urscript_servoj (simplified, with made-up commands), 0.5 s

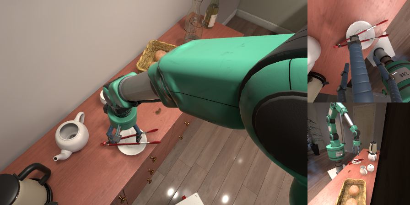R joints -12 -2 40 103 0 38 5, 565 118 143, 0 0 -100, 12 -99 0, 102. Torso joints 158. Camera 210 218 930, 47 -30 -83, -46 -89 6
servoj([-0.2159, -0.0338, 0.7003, 1.8057, 0.0020, 0.6688, 0.0896])
rq_move(52)
set_torso([0.158])

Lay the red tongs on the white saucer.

servoj([-0.2159, -0.0332, 0.6996, 1.8046, 0.0020, 0.6705, 0.0897])
rq_move(0)
